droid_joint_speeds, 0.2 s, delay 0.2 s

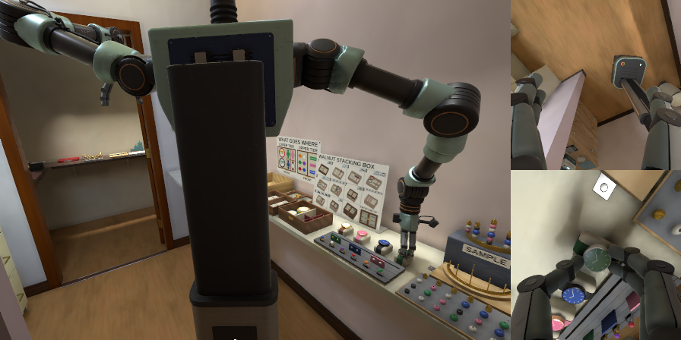R joints -48 60 84 66 -39 -166, 156 -569 50, 0 0 -100, -93 36 0, 30, tips 0 -24 145, 12 23 146, -12 23 146. L joints 12 115 104 -63 96 -78, 384 488 613, 0 0 -100, 0 -100 0, 126, tips 0 75 145, 12 -74 147, -12 -74 147. Torso joints 935. Base. Camera -601 -89 569, 96 5 -26, 4 -100 -5

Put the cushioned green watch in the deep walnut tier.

[-0.34, 0.63, 0.14, 0.51, 0.26, 0.17, 0.88, 0.000, 0.000, 0.000, 0.000, 0.000, 0.000, 0.000, 0.000, 0.000, -0.01, 0.00, -0.01, 0.00, 0.00, -0.01, 0.00, 0.000, 0.000, 0.000, 0.000, 0.000, 0.000, 0.000, 0.000, 0.000, 0.000, 0.000, 0.000, 0.00]
